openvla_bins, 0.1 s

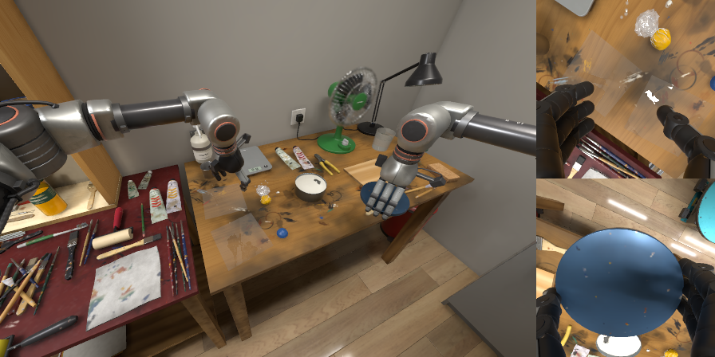R 345 57 597, 3 74 67, -62 54 -56, 126, tips 0 -80 142, 23 63 147, 0 65 147, -23 62 147. L -112 4 642, -1 55 83, 78 52 -34, 69, tips 0 44 145, 23 -43 147, 0 -43 147, -23 -43 146. Base. Head 0 41. Camera 1396, 0 -76 -65

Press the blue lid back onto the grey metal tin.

116 122 139 128 128 128 227 128 128 128 128 128 128 128 128 128 128 128 128 128 128 128 128 128 128 141 128 128 128 128 128 128 128 128 128 128 128 128 128 128 128 128 128
